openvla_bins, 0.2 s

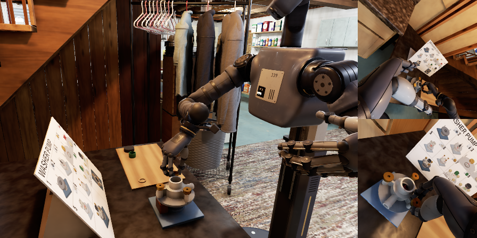R -12 184 786, -3 96 29, -80 15 -58, 16, tips 15 30 124, 24 60 126, 7 63 125, -11 43 56, -22 42 51. L 232 23 423, -50 -16 85, 77 -52 36, 96, tips 15 12 123, 21 -106 124, 4 -106 125, -13 -107 122, -28 -104 102. Base. Camera 1281, 3 -96 -29

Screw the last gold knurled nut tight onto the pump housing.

128 126 128 128 128 128 4 128 128 128 128 128 128 128 128 128 128 128 128 128 128 128 128 128 128 128 128 128 255 128 128 128 128 128 128 128 128 128 128 128 128 128 128 128 128 128 128
